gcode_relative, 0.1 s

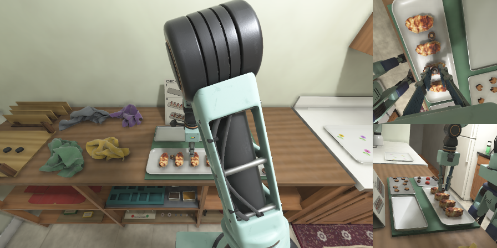R 438 114 982, 0 -1 -100, 100 1 0, 24. Base. Camera 3 136 1569, 73 0 -68, 1 -100 0

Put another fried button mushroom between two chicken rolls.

G91 G1 X-8.0 Y27.1 Z-1.8 A0.0 B0.0 C0.0 S22.4
